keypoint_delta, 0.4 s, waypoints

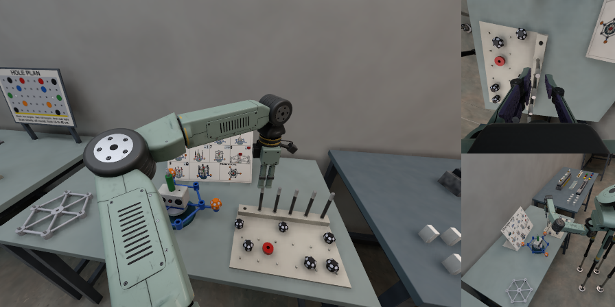R 114 396 437, 0 100 0, -1 0 100, 26. Base. Camera 581, 0 55 83, 100 0 0

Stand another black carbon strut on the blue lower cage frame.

R500549499500501501500501501 B500500500
